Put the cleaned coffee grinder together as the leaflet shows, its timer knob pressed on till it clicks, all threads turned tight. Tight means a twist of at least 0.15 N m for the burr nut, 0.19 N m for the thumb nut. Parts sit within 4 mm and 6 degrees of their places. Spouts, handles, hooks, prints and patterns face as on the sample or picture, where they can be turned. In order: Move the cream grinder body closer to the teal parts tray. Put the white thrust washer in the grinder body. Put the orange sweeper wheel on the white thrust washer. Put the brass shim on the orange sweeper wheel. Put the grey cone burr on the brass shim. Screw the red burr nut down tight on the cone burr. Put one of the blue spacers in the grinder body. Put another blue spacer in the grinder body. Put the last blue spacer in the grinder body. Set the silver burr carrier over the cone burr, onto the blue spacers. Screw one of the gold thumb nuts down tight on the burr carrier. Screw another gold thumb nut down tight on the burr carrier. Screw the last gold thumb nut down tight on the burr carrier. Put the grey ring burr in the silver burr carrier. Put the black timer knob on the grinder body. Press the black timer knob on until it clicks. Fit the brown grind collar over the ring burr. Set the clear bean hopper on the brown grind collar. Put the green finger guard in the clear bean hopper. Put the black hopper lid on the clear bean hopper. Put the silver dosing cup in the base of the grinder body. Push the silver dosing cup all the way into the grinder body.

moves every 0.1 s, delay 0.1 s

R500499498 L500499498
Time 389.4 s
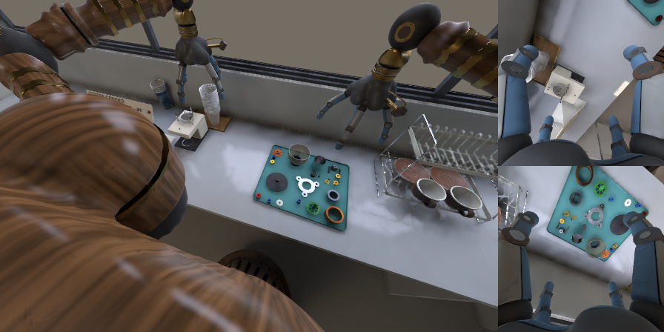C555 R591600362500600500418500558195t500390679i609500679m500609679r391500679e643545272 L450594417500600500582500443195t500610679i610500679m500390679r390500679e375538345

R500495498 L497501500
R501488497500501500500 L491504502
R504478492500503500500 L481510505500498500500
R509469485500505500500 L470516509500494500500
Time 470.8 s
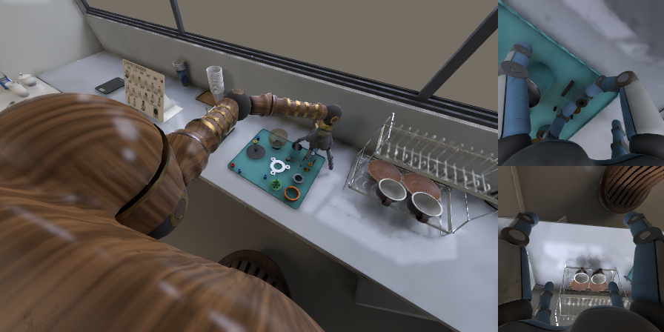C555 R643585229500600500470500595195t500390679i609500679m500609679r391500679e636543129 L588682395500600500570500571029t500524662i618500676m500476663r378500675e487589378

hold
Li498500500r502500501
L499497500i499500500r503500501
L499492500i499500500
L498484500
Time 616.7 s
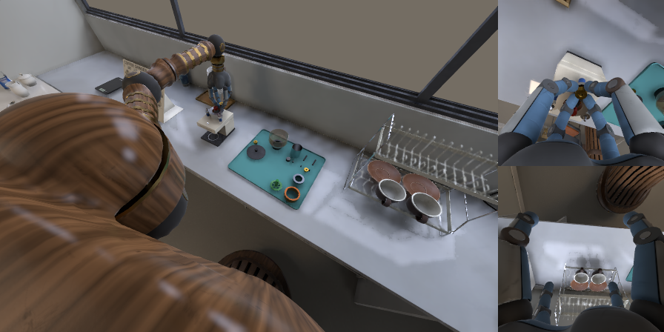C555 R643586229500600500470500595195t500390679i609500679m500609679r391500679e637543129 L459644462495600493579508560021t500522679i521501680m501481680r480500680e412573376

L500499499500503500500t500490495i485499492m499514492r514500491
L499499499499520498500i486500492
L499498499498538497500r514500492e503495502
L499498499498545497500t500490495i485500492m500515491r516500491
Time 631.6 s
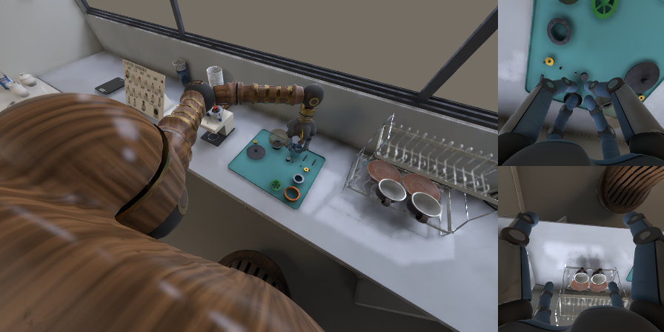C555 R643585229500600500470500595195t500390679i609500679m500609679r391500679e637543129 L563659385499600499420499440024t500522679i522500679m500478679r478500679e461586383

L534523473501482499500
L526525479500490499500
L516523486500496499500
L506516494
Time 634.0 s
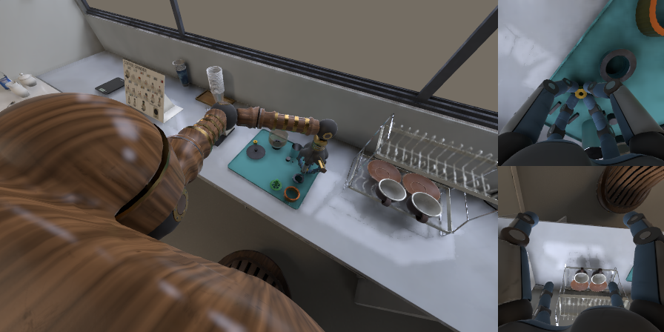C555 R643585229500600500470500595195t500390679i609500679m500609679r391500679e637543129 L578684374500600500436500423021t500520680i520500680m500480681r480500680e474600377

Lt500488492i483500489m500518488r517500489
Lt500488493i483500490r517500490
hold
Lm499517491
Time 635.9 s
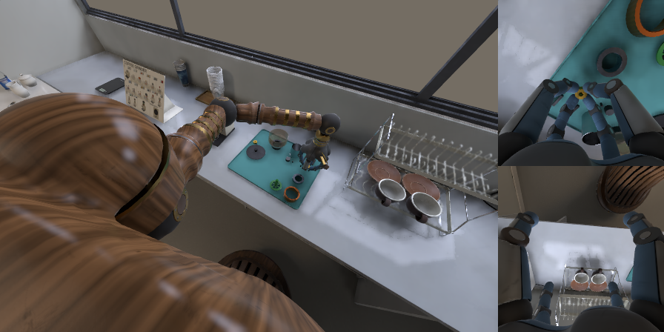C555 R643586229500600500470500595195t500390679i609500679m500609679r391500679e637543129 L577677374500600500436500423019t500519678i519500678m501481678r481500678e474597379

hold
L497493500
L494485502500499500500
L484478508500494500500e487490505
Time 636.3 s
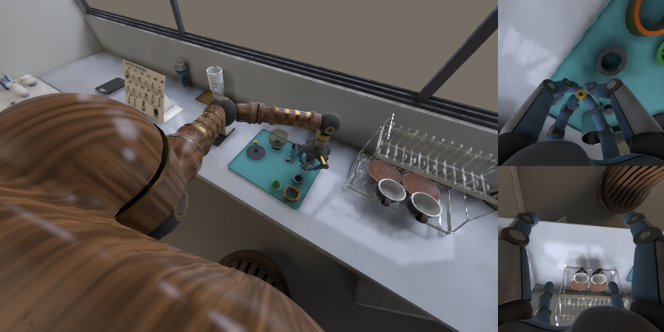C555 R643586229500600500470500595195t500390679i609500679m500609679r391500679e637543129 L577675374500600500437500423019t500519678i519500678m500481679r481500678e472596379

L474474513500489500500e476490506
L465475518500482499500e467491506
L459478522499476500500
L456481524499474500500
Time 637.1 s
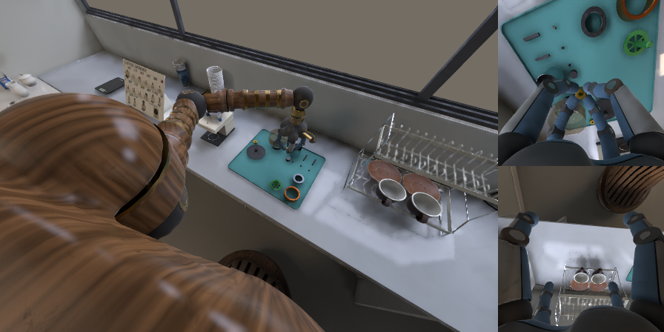C555 R643585229500600500470500595195t500390679i609500679m500609679r391500679e637543129 L546658392502600499495499400019t500519678i519500678m500481679r481500678e439592380

L455487524499474500500e466498493
L455487524500473500500e466497492
L455487524500473500500e468498491
L456487524500474500500e470499490
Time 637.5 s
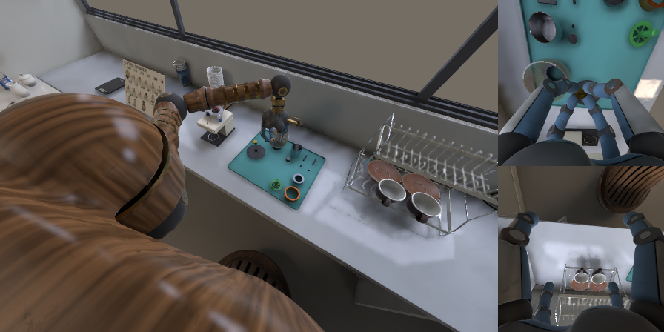C555 R643585229500600500470500595195t500390679i609500679m500609679r391500679e637543129 L526653402502600500536499407019t500519678i519500678m500481679r481500678e422592376

L455487524500474500500e472498490
L455487524500473500500e472498489
L456487524500473500500e476497490
L456487523500474500500e477495490
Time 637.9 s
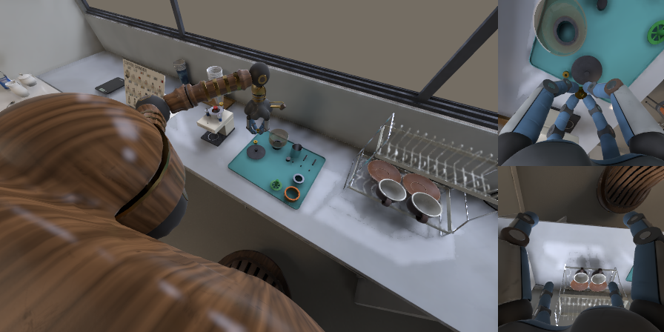C555 R643585229500600500470500595195t500390679i609500679m500609679r391500679e637543129 L507647413503600500571498429019t500519678i519500678m500481679r481500678e409591370

L456487523500474500500
L455487524500473500500
L456487524501473500500e482495491
L456487523501474501500e484493492
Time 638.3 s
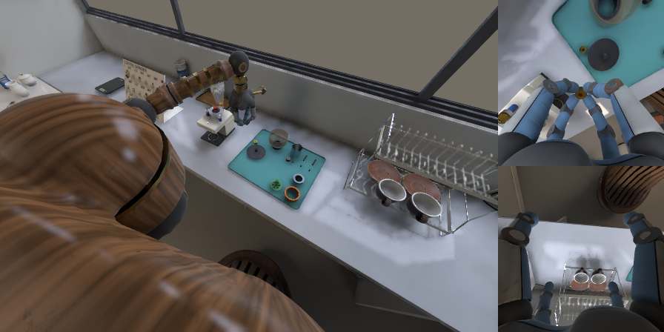C555 R644585229500600500470500595195t500390679i609500679m500609679r391500679e637543129 L488641424503600501593497464019t500519678i519500678m500481679r481500678e399589365

L456486523500474501500e486492493
L456487523500473500500e487493493
L456487523501473500500e489494494
L456487524501474500500e490495494
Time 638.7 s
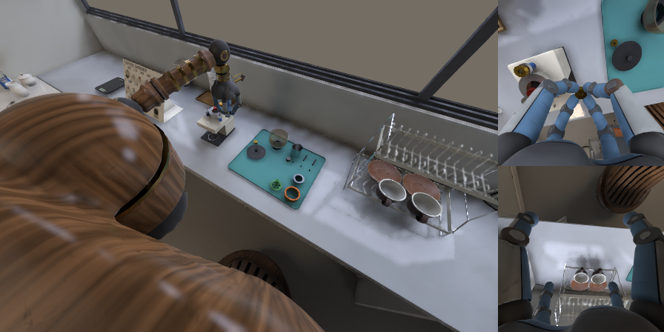C555 R644585229500600500470500595195t500390679i609500679m500609679r391500679e638543129 L468636435503600502600497505019t500519678i519500678m500481679r481500678e393587362

L456489524501475500500e492493496
L456493523501477501500e493494496
L457497522501482501500e495494498
L465505518501489501500e497496499
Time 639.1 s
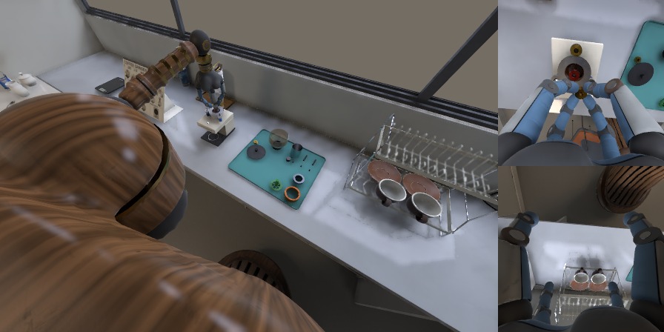C555 R644585229500600500470500595195t500390679i609500679m500609679r391500679e638543129 L449632446502600503591497541019t500519678i519500678m500481679r481500678e389584360

L475511513
L487512506
L496508501501500500500
L499503499
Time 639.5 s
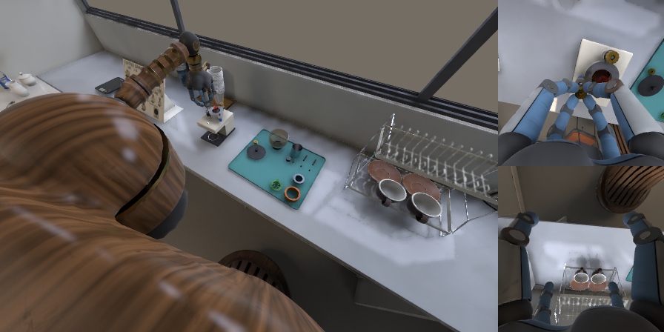C555 R644585229500600500470500595195t500390679i609500679m500609679r391500679e638543129 L439637451501600504588497547019t500519678i519500678m500481679r481500678e389585359

hold
hold
hold
hold
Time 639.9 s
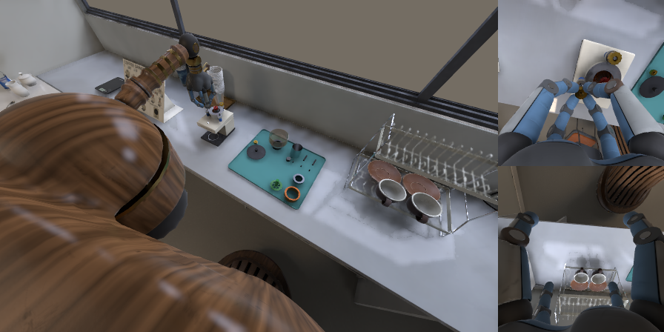C555 R644585229500600500470500595195t500390679i609500679m500609679r391500679e638543129 L439638451501600504588497547019t500519678i519500678m500481679r481500678e389586358

hold
L501499498
L502499498
hold
hold
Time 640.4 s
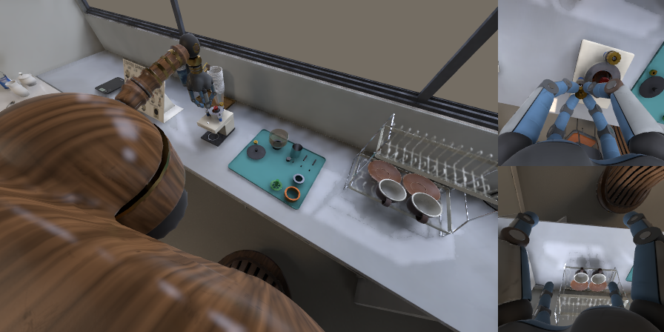C555 R644585229500600500470500595195t500390679i609500679m500609679r391500679e638543129 L439638451501600504588497547019t500519678i519500678m500481679r481500678e389586359

hold
L500499499500496500500
L500500499500490500500
L500501499500488500500
L500502499500489500500
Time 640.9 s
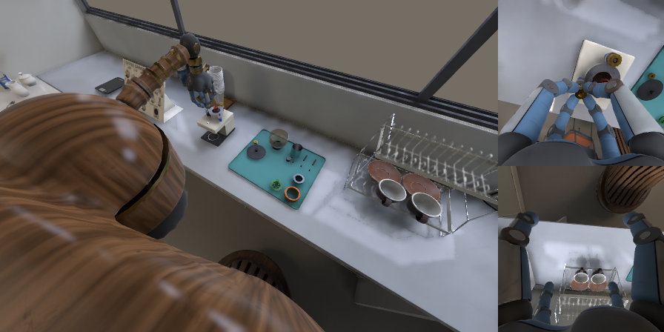C555 R644585229500600500470500595195t500390679i609500679m500609679r391500679e638543129 L440638451501600504583497555019t500519678i519500678m500481679r481500678e389587359

L500502499500493500500
L499503499t500488493i484501491r515501492
L499503499
L500504499
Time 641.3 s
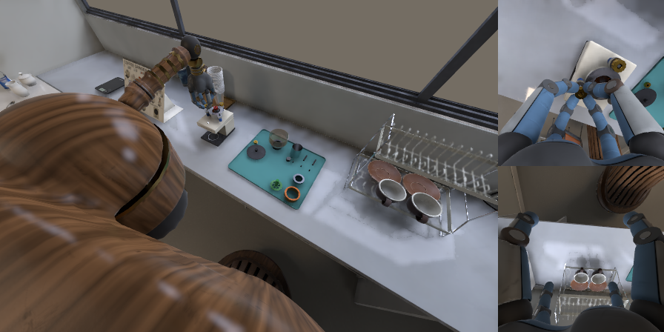C555 R644585229500600500470500595195t500390679i609500679m500609679r391500679e638543129 L439640451500600504578497562019t500519678i519500678m500481679r481500678e390589359

L500504499
L500504499e500499500
L500504499
L500505499
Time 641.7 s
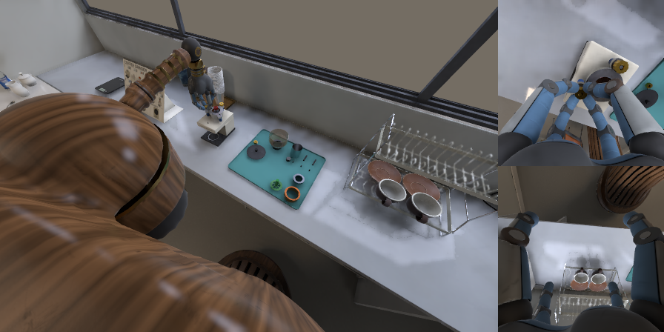C555 R644585230500600500470500595195t500390679i609500679m500609679r391500679e638543129 L439642452500600504578497562019t500519678i519500678m500481679r481500678e390589359

L500503499
hold
hold
L501502500500519500500t500487493i482500490m499518490r517501491e494479501
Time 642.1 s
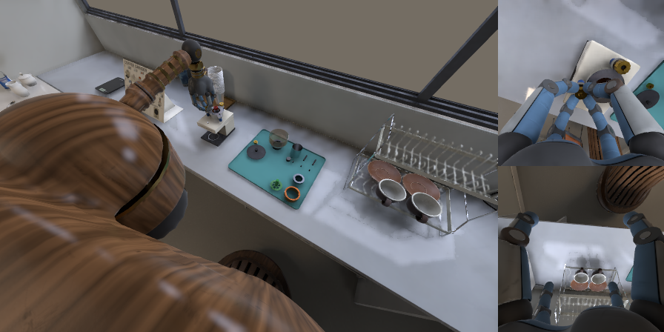C555 R644585230500600500470500595195t500390679i609500679m500609679r391500679e638543130 L439643452500600504578497562018t500519678i519500678m500481679r481500678e390589359

L501502500500538500500e489458502
L500502499501544500500e492469501
L500501499500545499500
L500502500500546499500e500496501
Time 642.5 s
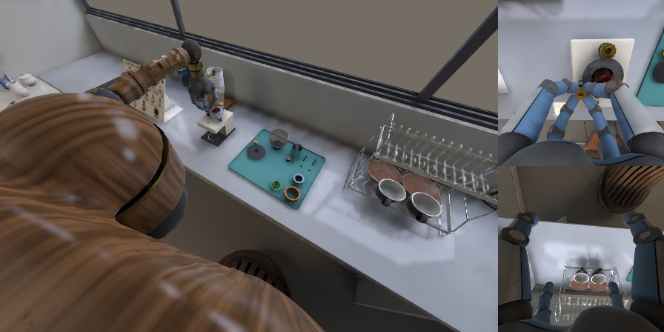C555 R644586230500600500470500595195t500390679i609500679m500609679r391500679e638543130 L439643452502600503600498505018t500519678i519500678m500481679r481500678e386577359

L500502500500546499500
L500501499500545500500m501519490r517500491
L501502499500545500500e503496503
L501502499500545500500
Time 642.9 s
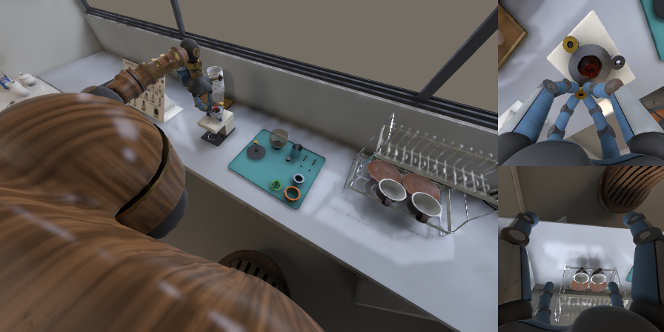C555 R644585230500600500470500595195t500390679i609500679m500609679r391500679e638543130 L439643452503600501580498440018t500519678i519500678m500481679r481500678e387575360

L501501499500545499500
L501502499500545499500e504497504
L501502499500546500500
L501501499500547500500
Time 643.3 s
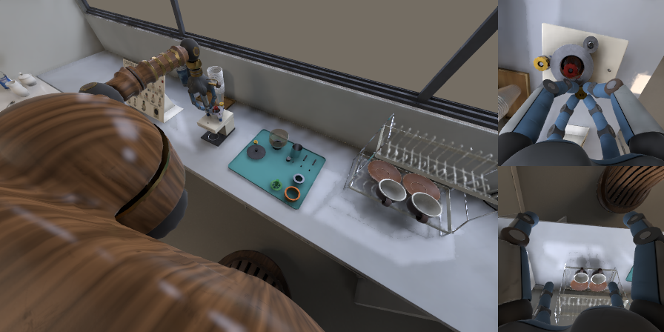C555 R644585230500600500470500595195t500390679i609500679m500609679r391500679e638543130 L439643452503600499523498403018t500519678i519500678m500481679r481500678e388573361

L501502499500547500500e506496506
L501502499500547500500
L501501499500547500500
L501502499499547500500e506496505
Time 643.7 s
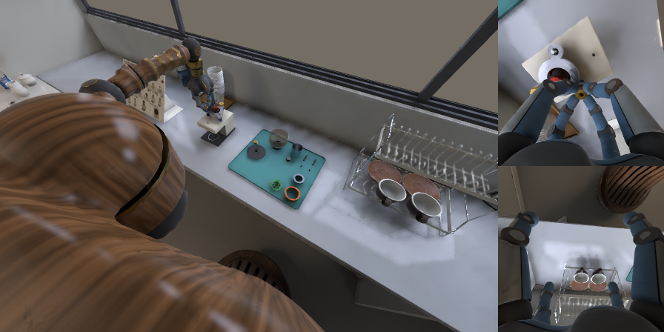C555 R644585230500600500470500595195t500390679i609500679m500609679r391500679e638543130 L439643452501600497454498411018t500519678i519500678m500481679r481500678e389572362

L501502499499547500500
L501502499500547500500
L501502499500547500500e502498501
L501502499500548500500
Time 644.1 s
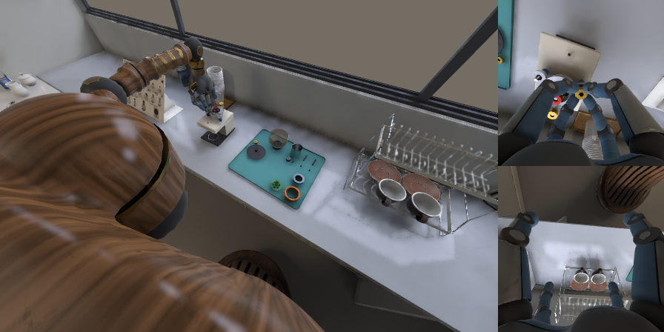C555 R644585230500600500470500595195t500390679i609500679m500609679r391500679e638543130 L439643452499600496407497464018t500519678i519500678m500481678r481501678e390570363

L501502499500548500500e502496502
L500501499500549500500
L500502499500550500500e499498499
L500502499500549500500
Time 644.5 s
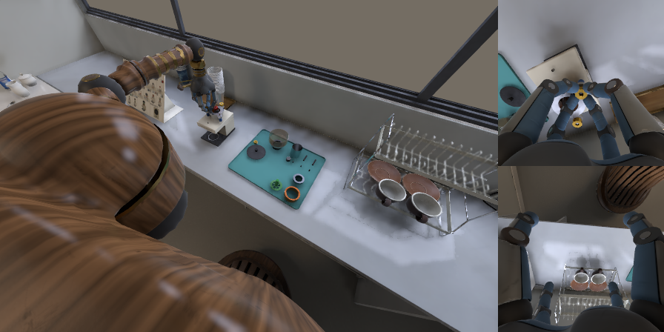C555 R644585230500600500470500595195t500390679i609500679m500609679r391500679e638543130 L439643452497600498407497537018t500519678i519500678m500481679r481500678e390568363

L500502499500549500500e500497501
L500502499500548500500
L500502499500547500500
L500502499500547500500e497498497
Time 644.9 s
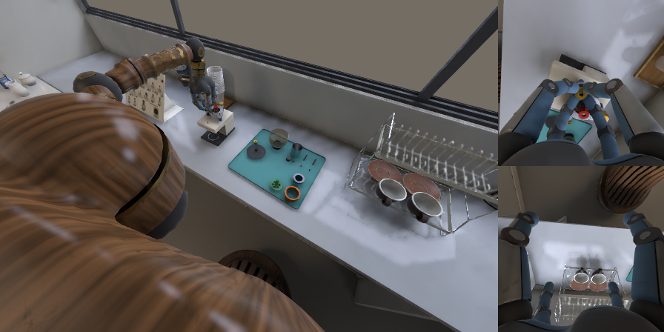C555 R644585230500600500470500595195t500390679i609500679m500609679r391500679e638543130 L439642452496600501455498589018t500519678i519500678m501481679r481500678e388567362

L500502499500547500500t499489494i485501492m500515492r514499493
L500502499500547500500t500495498i493500497m500507497r506500497
L500502499501548500500t500501500i501500500m499500500r499500500e497500498
L500502499501537500500t500501500m500499500
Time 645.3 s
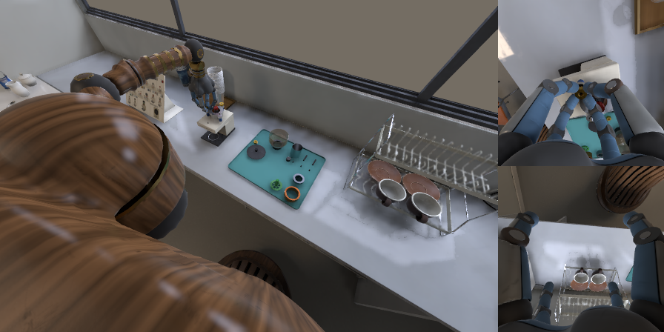C555 R644585230500600500470500595195t500390679i609500679m500609679r391500679e638543130 L439643452498600503525497597020t500520679i520500679m500480679r480500678e387567361

L500502499500517500500t500502500i501500500m500499500r498500500
L500502499500505500500t500502500i502500500m500498500r498500500
L500500499t500504499i503501499m501497499r496500499
Lt500503500i503501499r497500500
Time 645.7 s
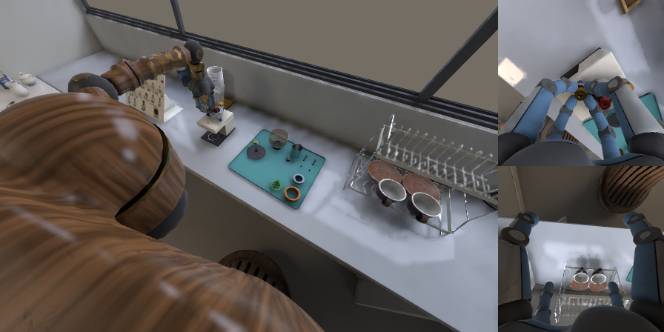C555 R644585230500600500470500595195t500390679i609500679m500609679r391500679e638543129 L439644451498600504540497591026t500523678i523500679m500477679r479500678e386567360

L500498499500499500500r496500501
L500498499500485500500i501500500m500499500r497500501
L500496499501466499500e502500502
L500496499501456498500r498503500e501499501
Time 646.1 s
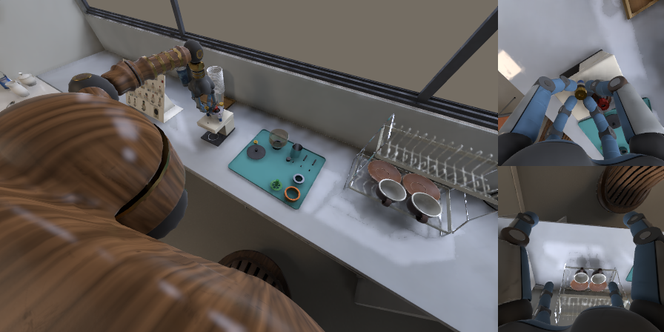C555 R644585230500600500470500595195t500390679i609500679m500609679r391500679e638543129 L439642451498600503516497599029t500525679i525501678m501476678r477496677e386567360

L501497500500453497500r497505501e501501500
L501497500500453497500r497504501
L500498499500454498500m500499500r499501501e502503502
L499498498500454498500r500499501
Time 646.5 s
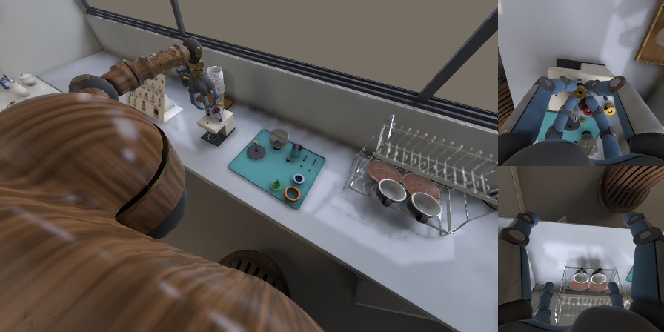C555 R644585230500600500470500595195t500390679i609500679m500609679r391500679e638543129 L440642452500600503447497585030t500525679i525501678m501476678r474502678e386568360

L499498498500453498500i501500501e502502502
L499498498499453498500m499499500
L500499498499454498500e502504501
L500500499499454498500
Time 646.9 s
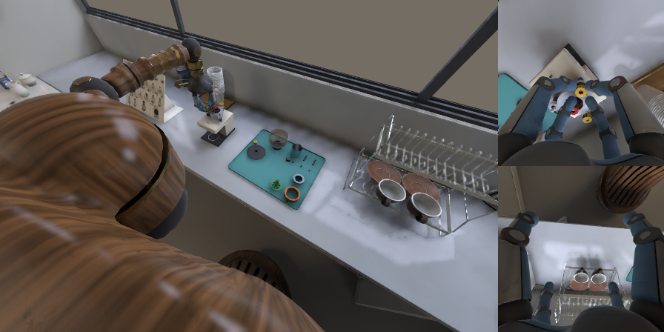C555 R644586229500600500470500595195t500390679i609500679m500609679r391500679e638543129 L440642451501600502404500529031t500525679i526501679m500475678r475500679e386570359

L500499500499454498500e501502500
L500499499499454498500t500501500
L499499499499453498500e502503502
L499499499498453498500
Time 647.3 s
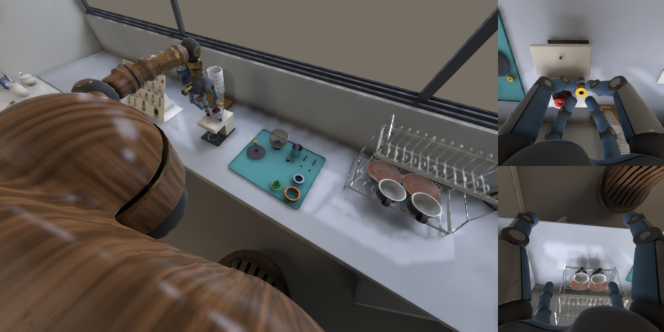C555 R644585229500600500470500595195t500390679i609500679m500609679r391500679e638543129 L439642452502600502409503458031t500526679i526501679m500475678r475500679e386571359

L500499498498454498500e501503500
L500499498498454498500
L499498499498454499500e502503501
L499499499498454499500
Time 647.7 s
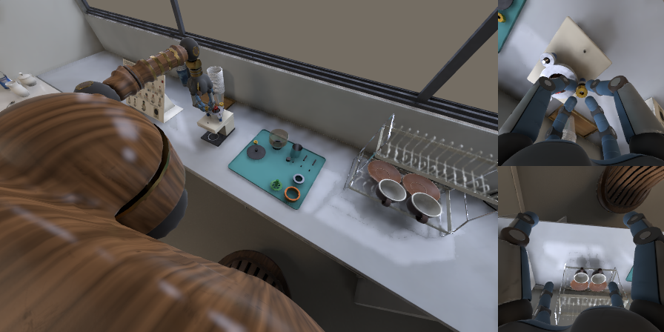C555 R644585229500600500470500595195t500390679i609500679m500609679r391500679e638543129 L439642451504600501459503409032t500526679i526501679m500475678r475500679e386572359

L500499499498454498500e501501501
L500499499498453498500
L500498499498453499500i500499500
L500499499497454499500e502505500
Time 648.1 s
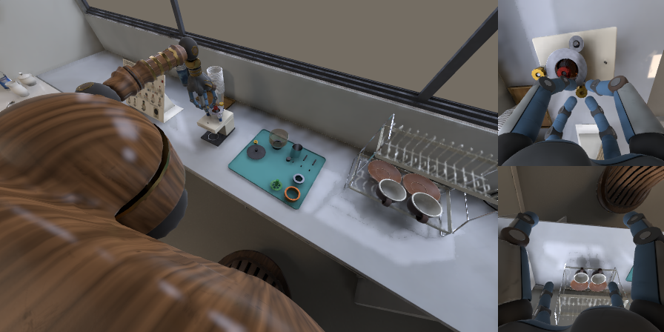C555 R644585229500600500470500595195t500390679i609500679m500609679r391500679e638543129 L439641452505600501530500405032t500526679i526500679m500475678r475500679e386574359

L500499499497454498500
L500499499497454499500e502503501
L499500498497454499500
L499500498497454499500e500503499
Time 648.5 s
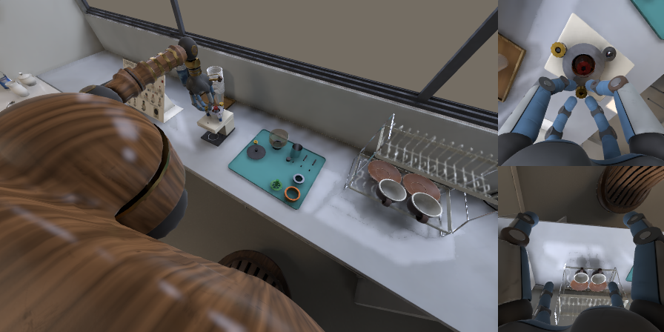C555 R644585229500600500470500595195t500390679i609500679m500609679r391500679e638543129 L439641452506600500585495448032t500526679i526500679m500475678r475500679e386576359

L500501498497454499500
L500501499497454499500e502504501
L500502499496454499500t500498500i498500500m500500501r502500500
L499501499496454499500t500495500i495500500m500504501r505500500e502504501
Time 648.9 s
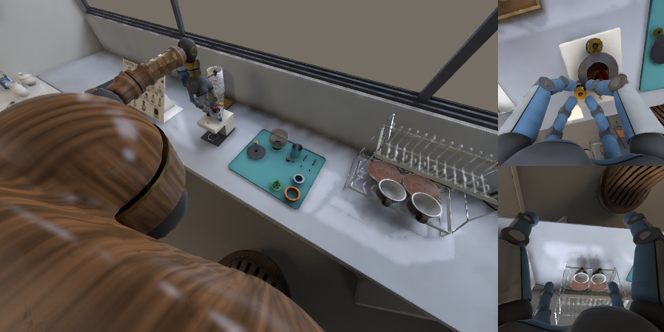C555 R644585229500600500470500595195t500390679i609500679m500609679r391500679e638543129 L439643451508600500598492517031t500525679i525500679m500474679r475500679e386578359

L500501499496453499500t500495500i495500500r505500500
L499500499497464500500t500495500i494500500m500506500r505500500
L500500499499484500500t500495500i494500500m500506500r506500500
Lt500499500i498500499m500502499r502500499
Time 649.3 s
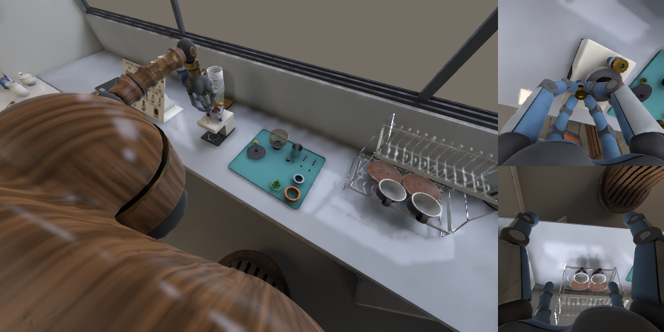C555 R644585229500600500470500595195t500390679i609500679m500609679r391500679e638543129 L439643452509600500578493563022t500520679i520500680m500478680r479500680e387580358

L500499498500500500500t500495497i491500495m500509495r509500495
Lt500490494i484500490m500516490r516500490
Lt500489493i482500490m499517490r517500490
L500498499501511500500t500492495i486500492m499513493r513500493
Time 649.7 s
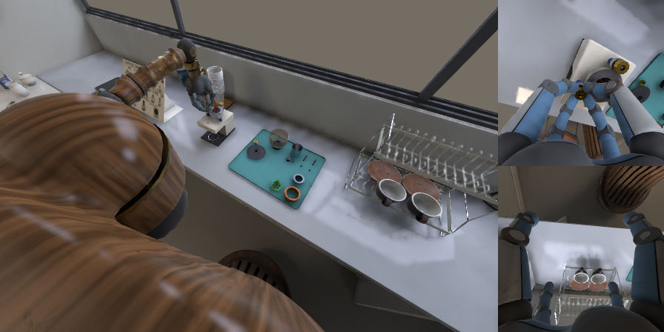C555 R644585229500600500470500595195t500390679i609500679m500609679r391500679e638543129 L439643451509600500578494563019t500519678i519500679m500480679r481500679e387580358

L500498499503530500500e501495502
L500498498504543500500m500513493r514500493
L500498498504546500500t500490495i485500491m500515492r516500491e500497500
L500498499504546499500t500489494i482500490m500517491r518500490e500495501
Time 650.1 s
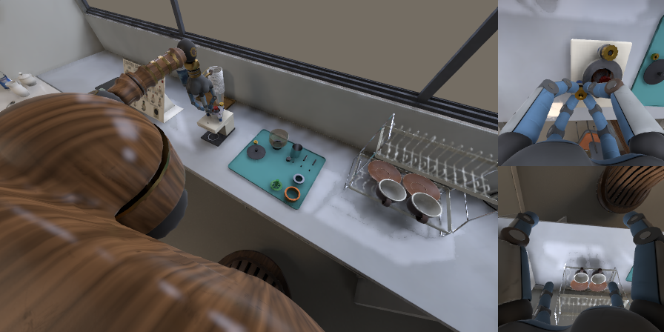C555 R644585229500600500470500595195t500390679i609500679m500609679r391500679e638543129 L439643451508600500599492510019t500519678i519500679m500480679r481501679e386578358

L500498499504546499500t500488493i481500489m500518490r518500489
L500498499504546500500
L500498499505547500500e501496502
L500498499505547499500
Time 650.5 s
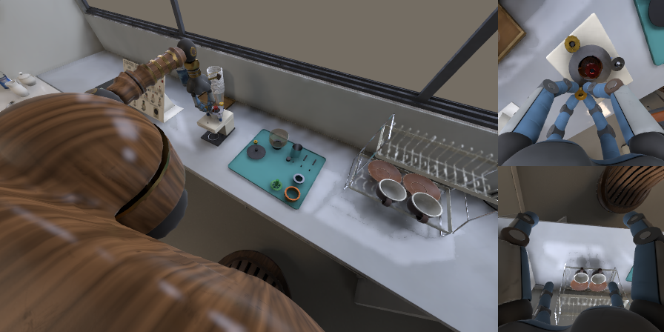C555 R644585229500600500470500595195t500390679i609500679m500609679r391500679e638543129 L439643451508600500581493442019t500519678i519500679m500480679r481501678e386577358

L500498499504546499500e500496500
L500498499504546500500
L500498499504546500500
L500498499504546500500e501497501
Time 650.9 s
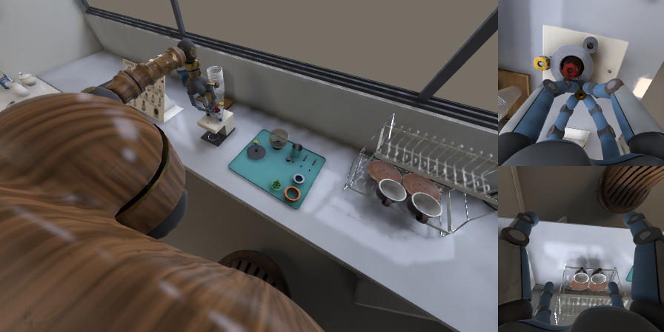C555 R644585229500600500470500595195t500390679i609500679m500609679r391500679e638543129 L439643451508600499523497403019t500519678i519500679m500480679r481501678e386576359

L500498499504546499500
L500498499504547499500e500496500
L500498499505547499500t500489494i480500489r517500491
L501498499505546500500
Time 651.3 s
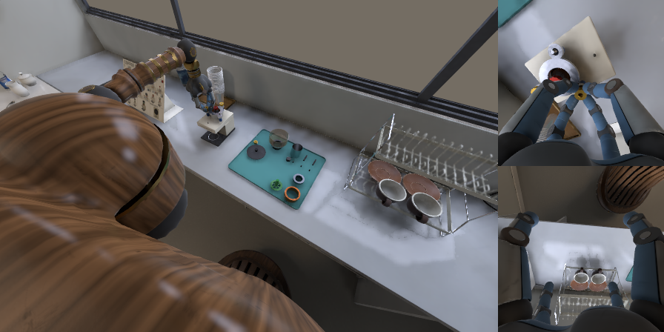C555 R644585229500600500470500595195t500390679i609500679m500609679r391500679e638543129 L439643451509600500453504412019t500518678i520500679m500480679r481500678e386575358

L501498499504546500500e502497502
L500498499504546499500
L500498499504546499500
L501498499504546500500e502498502
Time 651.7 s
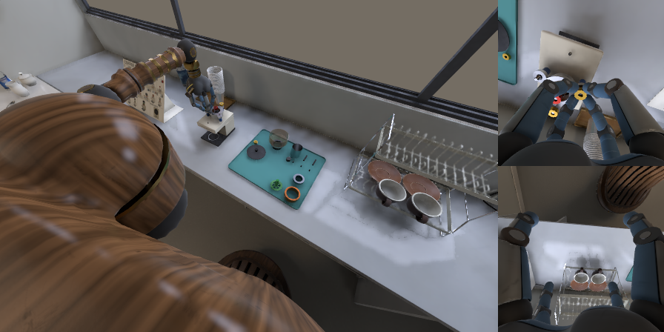C555 R644585230500600500470500595195t500390679i609500679m500609679r391500679e638543129 L439643451509600499407508464019t500518678i519500679m500480679r481500678e386575359

L501498499504546500500
L501498499504547499500e501497501
L501498499504547499500i480500488m499519489
L501498499505546499500
